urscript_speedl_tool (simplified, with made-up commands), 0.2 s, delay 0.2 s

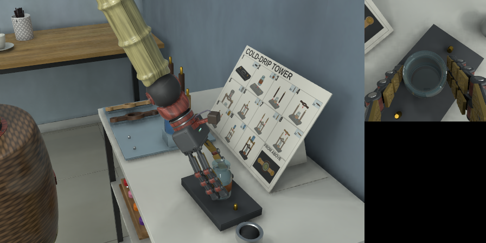R 92 604 781, 52 83 -22, -37 -1 -93, 71. Base. Camera 664, -1 48 88, 100 2 0

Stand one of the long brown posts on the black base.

speedl(in_tool([-0.003, -0.001, -0.163, 0.00, 0.00, 0.00]), a=5)
rq_move(118)
set_base([0.000, 0.000, 0.00])
